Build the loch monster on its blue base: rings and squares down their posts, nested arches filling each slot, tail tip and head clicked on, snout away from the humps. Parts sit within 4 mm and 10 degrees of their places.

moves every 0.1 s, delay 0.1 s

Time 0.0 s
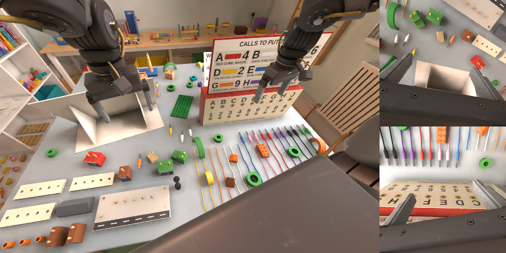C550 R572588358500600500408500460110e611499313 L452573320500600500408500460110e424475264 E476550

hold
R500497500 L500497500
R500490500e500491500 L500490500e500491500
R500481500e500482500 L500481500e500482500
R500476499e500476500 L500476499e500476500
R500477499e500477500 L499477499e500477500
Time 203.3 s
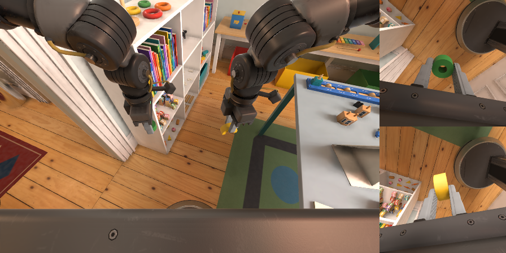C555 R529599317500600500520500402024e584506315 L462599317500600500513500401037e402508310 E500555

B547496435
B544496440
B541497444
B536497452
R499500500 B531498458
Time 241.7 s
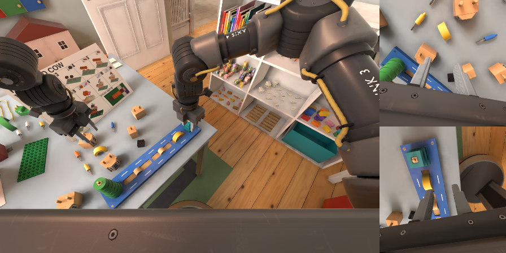C555 R494620331500600500576500435036e552523325 L401615318500600499517501598043e354525285 E500555

R550472479499495500500e550472488 L482528501500453500500
R550471479499495500500e551474485 L486530501500469500500
R548472480500495500500e548476483 L490531501500487501500e497525499
R540477483500495500500 L495521501
R530483487499496499500 L498509500
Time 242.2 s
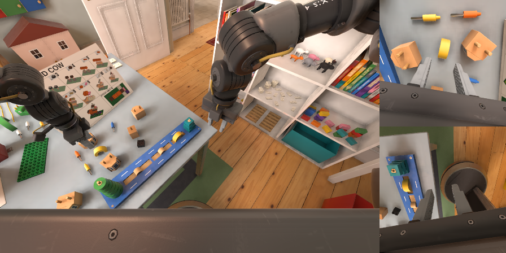C555 R521604320500600501582501443036e578510319 L391632319500600499447501585043e350536284 E500555

R517491492
hold
hold
hold
hold
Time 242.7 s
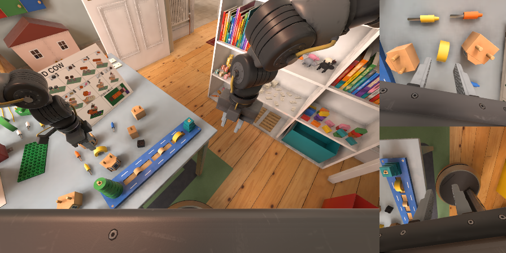C555 R529599316500600500584500446036e586506315 L391635319500600500447500585043e350538284 E500555

hold
hold
hold
hold
L501514500
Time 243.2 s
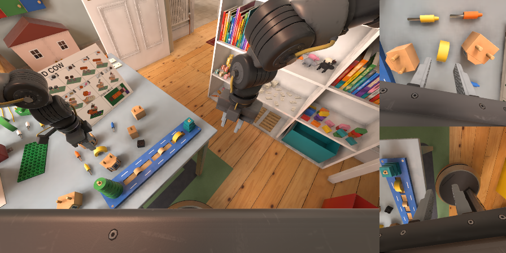C555 R529599316500600500584500446036e586506315 L391635319500600500447500585043e350538284 E500555

L501528500
L500535499e500526504
L500531500501500499500
L500519499
hold
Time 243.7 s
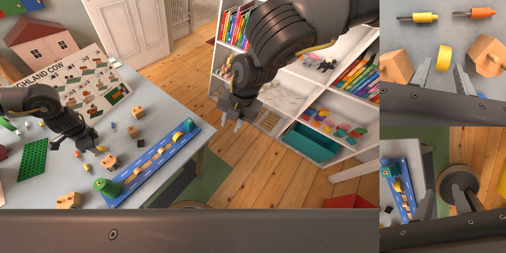C555 R529599316500600500584499446036e586506315 L391646319500600500447500585043e351546285 E500555

hold
hold
L500500500
L500500500500500500460
L500500500500500500460
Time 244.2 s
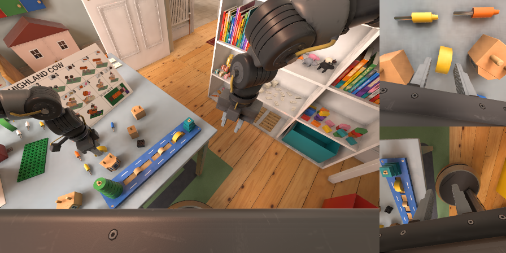C555 R529599316500600500584500446036e586506315 L391648319501600500447500585043e351547285 E500555

L500500500500500500460
L500500500500500500460
L500500500500500500473
hold
L500491500
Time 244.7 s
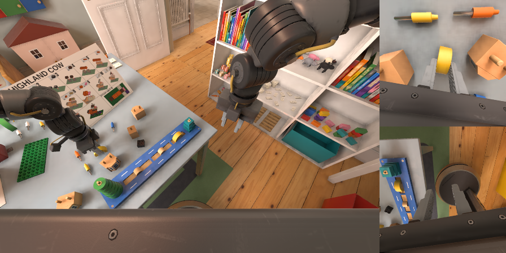C555 R529599316500600500584500446036e586506315 L391648319501600500447500585024e351547285 E500555

L500474500
L502455500
L505443500
L518446499499498501500e505470504
L538460499499496501500e519471523
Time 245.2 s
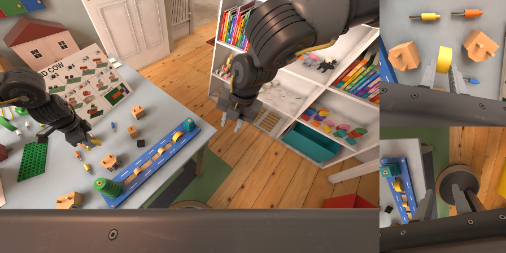C555 R529599316500600500584499446036e586506315 L392633319501600501447500585024e349540282 E500555

L555477500499494500500
L564491500499494500500
L567498500500493500500
L567500498500493499500e552493547
L567500498500493499500e557493544
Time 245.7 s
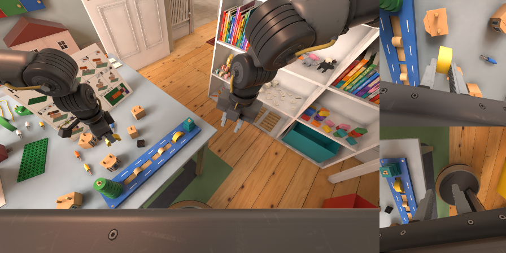C555 R529599316500600500584499446036e586506315 L418622318499600500439499580024e365531300 E500555

L567500499500494499500e561494540
L567501499500494499500
L566503499500493499500
L556513499500494500500
L541527499500496500500
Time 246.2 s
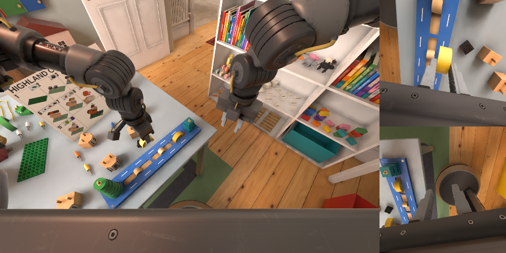C555 R529599316500600500584499446036e586506315 L455623318500600500430500571024e396529320 E500555

L523536500500498499500
L508538500e513529506
L500529500e503521503
L499514500
hold
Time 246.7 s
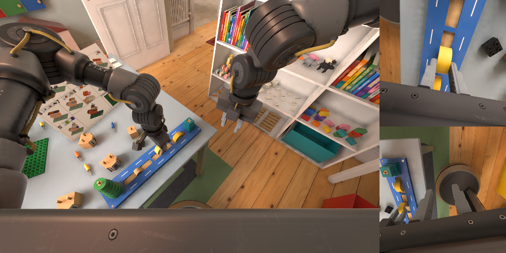C555 R529599316500600500584500446036e586507315 L463639318500600500428500569024e410542326 E500555

L500500499
hold
L499501500
L499508500
L499515500
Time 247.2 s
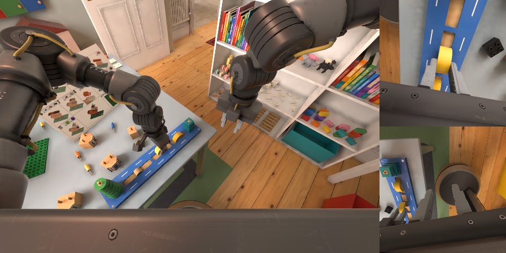C555 R529600316500600500584500446036e586507316 L463640318501600500428500569024e410543326 E500555

L499516500
L499513500501500500500
L500507500
hold
hold
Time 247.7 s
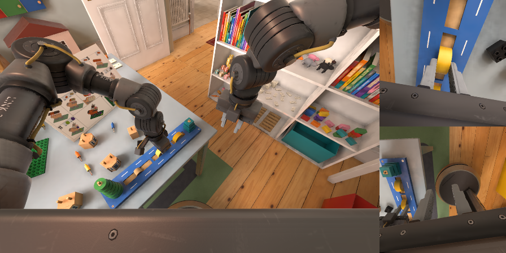C555 R529600316500600500584500446036e586507316 L463646318501600501428500569024e410549326 E500555

hold
L500500500500500501512
hold
L500500500500500500500
hold
L500490499
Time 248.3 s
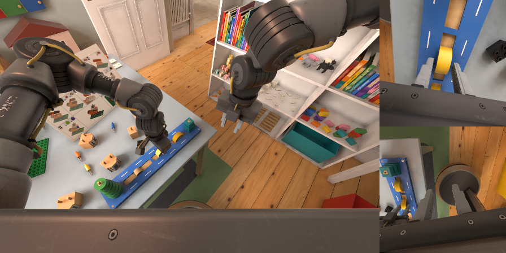C555 R529600316500600500584500446036e586507316 L463646318500600501428499569036e410549327 E500555

L500471499
L500452500500507500500
L499439499500519500500e493447492
L498432498499533500500e491441487
L497430497499543501500e493433481
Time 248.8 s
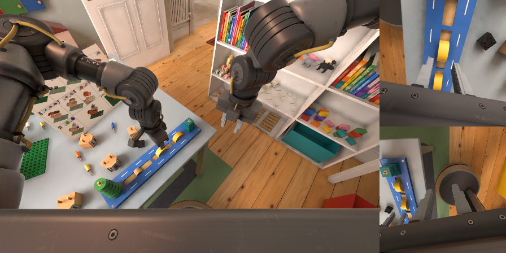C555 R529600316500600500584499446036e586507315 L463633318500600501433499574036e408535325 E500555

L497435497499545501500e494435477
L498448497499538501500e494450479
L499466498499526500500e494471485
L499484499499513500500
hold
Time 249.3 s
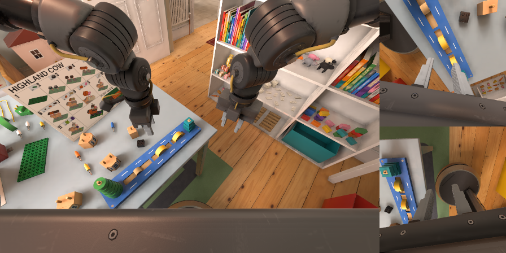C555 R529599317500600500584500446036e586506316 L462600317500600500496500600036e404507316 E500555

hold
hold
B500500499
B497500495
B492500487
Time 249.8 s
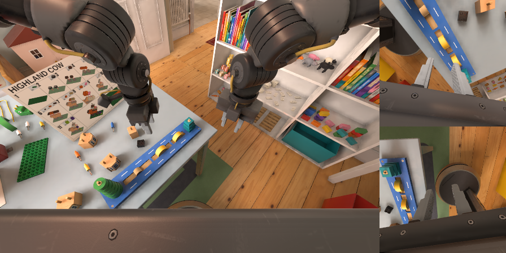C555 R529599316500600500584500446036e586506315 L461599316500600499500501600036e404506315 E500555

B486500477
B480501467
R502499498 L502498499 B475501458
B470501452
L501500500 B465502444
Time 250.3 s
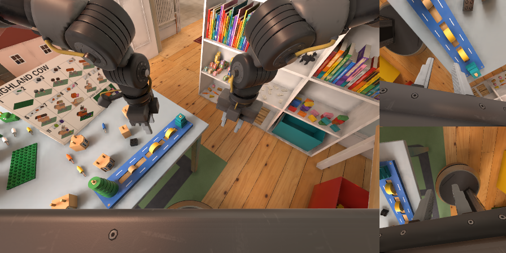C555 R529599316500600500584499446036e586506315 L462599316500600499500501600036e404506315 E500555

B461502437
B457503431
R501499498 B453503426
L501499498501501500500 B452503424
B449504421
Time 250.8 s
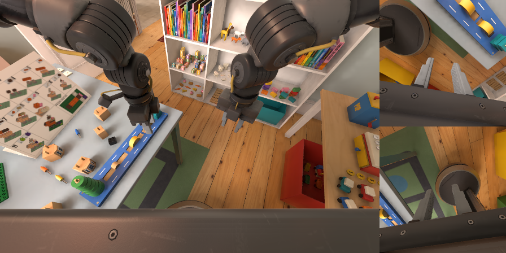C555 R529599316500600500584500446036e586506315 L462599316500600499500501600036e405507315 E500555

R499500500 B448504416
B448504416
B448504418
B449504420
B450504422
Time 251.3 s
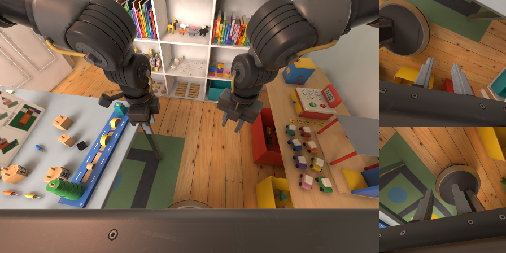C555 R530599316500600500584500446036e586506315 L462599316500600500500500600036e404506315 E500555

B453504426
B455503430
R499500500 L499500500 B459503436
B464502443
B468502450
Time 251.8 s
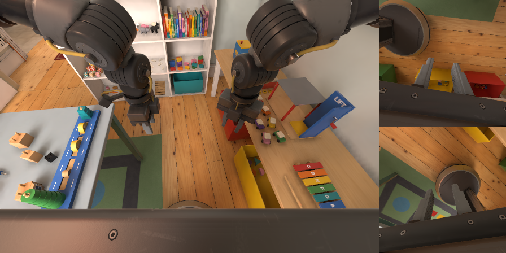C555 R529599317500600500584500446036e586506316 L462599316500600500500500600036e405506315 E500555

B472502457
R499500501 L499500501 B478502464
B484501475
B489501484
R497501502 L497501501500499500500 B494501492
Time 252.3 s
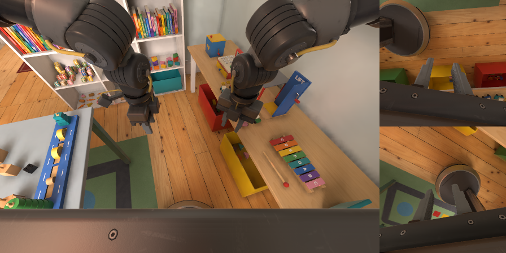C555 R529599317500600500584500446036e586506316 L462598317500600500500500600036e404506316 E500555

R498500501 B496501500
B492501508
B484501517
B475500527
R499498497 B468500538
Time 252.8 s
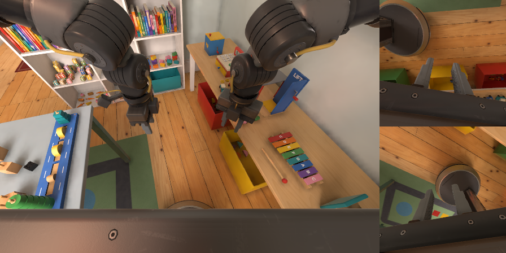C555 R529599316500600499584499446036e586506314 L461599316500600500499500600036e404506314 E500555

B461499546
R498500499 B455498554
L499500499 B448497561
B444497565
B438496569
